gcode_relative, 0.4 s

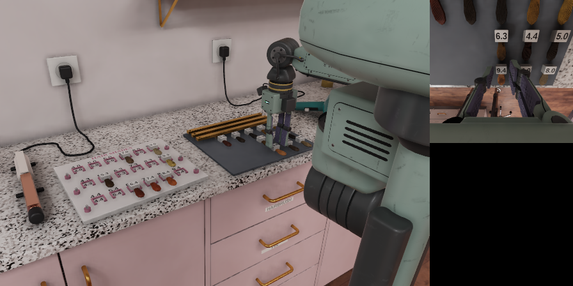R 623 -243 40, -1 0 -100, -6 -100 0, 32. Base. Camera 0 416 476, 73 -52 -45, -58 -82 1

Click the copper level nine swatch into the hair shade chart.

G91 G1 X-0.1 Y0.0 Z-5.1
